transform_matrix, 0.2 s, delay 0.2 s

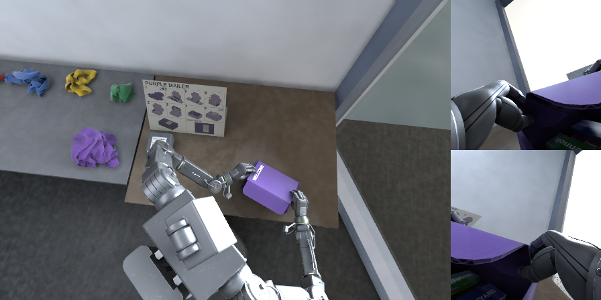R 498 -86 118, 30 78 -55, 60 29 74, 7, tips 10 30 104, 16 49 105, 4 50 104, -10 51 103, -23 48 92. L 433 107 117, 71 -45 -55, -66 -13 -74, 8, tips 10 -31 104, 18 -51 105, 5 -52 106, -11 -50 103, -23 -47 92. Base. Camera 106 -76 1374, 23 27 -94, 76 -65 -1
right matrix: -0.743 0.600 0.298 0.498 0.550 0.293 0.782 -0.086 0.381 0.745 -0.548 0.118; gripper: 0.007; thumb: 0.010 0.030 0.104; index: 0.016 0.049 0.105; middle: 0.004 0.050 0.104; ring: -0.010 0.051 0.103; little: -0.023 0.048 0.092
left matrix: -0.260 -0.658 0.707 0.433 -0.885 -0.130 -0.447 0.107 0.385 -0.742 -0.549 0.117; gripper: 0.008; thumb: 0.010 -0.031 0.104; index: 0.018 -0.051 0.105; middle: 0.005 -0.052 0.106; ring: -0.011 -0.050 0.103; little: -0.023 -0.047 0.092
base: 0.000 0.000 0.000

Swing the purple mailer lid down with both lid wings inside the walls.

right matrix: -0.769 0.532 0.355 0.503 0.596 0.394 0.700 -0.100 0.233 0.750 -0.620 0.117; gripper: 0.018; thumb: 0.011 0.022 0.104; index: 0.016 0.056 0.104; middle: 0.004 0.059 0.104; ring: -0.010 0.059 0.102; little: -0.025 0.059 0.092
left matrix: -0.260 -0.656 0.708 0.429 -0.937 -0.006 -0.349 0.118 0.234 -0.755 -0.613 0.116; gripper: 0.025; thumb: 0.013 -0.019 0.103; index: 0.018 -0.060 0.105; middle: 0.004 -0.061 0.105; ring: -0.011 -0.059 0.102; little: -0.023 -0.059 0.092
